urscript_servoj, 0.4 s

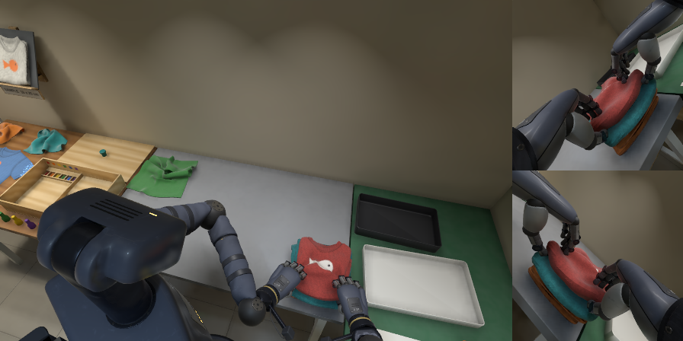R joints 70 69 -107 111 67 5 -1, 496 -190 95, 33 35 -88, 56 68 48, 32, tips 15 23 124, 21 70 125, 4 70 125, -13 70 122, -27 72 109. L joints 58 3 -106 109 -8 -110 102, 433 -77 94, 48 5 -88, -88 0 -48, 31, tips 15 -24 124, 21 -70 125, 4 -70 125, -13 -71 122, -28 -72 109. Torso joints 708. Base. Camera 79 -281 1020, 47 51 -72, 72 -70 -2
servoj([1.2294, 1.2055, -1.8698, 1.9384, 1.1727, 0.0909, -0.0113]) # right
rq_move(171) # right
set_thumb([0.015, 0.023, 0.124]) # right
set_index([0.021, 0.070, 0.125]) # right
set_middle([0.004, 0.070, 0.125]) # right
set_ring([-0.013, 0.070, 0.122]) # right
set_little([-0.027, 0.072, 0.109]) # right
servoj([1.0145, 0.0445, -1.8432, 1.8985, -0.1332, -1.9261, 1.7780]) # left
rq_move(172) # left
set_thumb([0.015, -0.024, 0.124]) # left
set_index([0.021, -0.070, 0.125]) # left
set_middle([0.004, -0.070, 0.125]) # left
set_ring([-0.013, -0.071, 0.122]) # left
set_little([-0.028, -0.072, 0.109]) # left
set_torso([0.708])
set_base([0.000, 0.000, 0.0000])

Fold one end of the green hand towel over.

servoj([1.4106, 1.1740, -2.0965, 1.9365, 1.3948, 0.1690, -0.1865]) # right
rq_move(172) # right
servoj([1.0132, 0.0445, -1.8448, 1.8965, -0.1346, -1.9245, 1.7795]) # left
rq_move(173) # left
set_middle([0.004, -0.069, 0.125]) # left
set_torso([0.709])
set_base([0.000, 0.000, -0.0004])
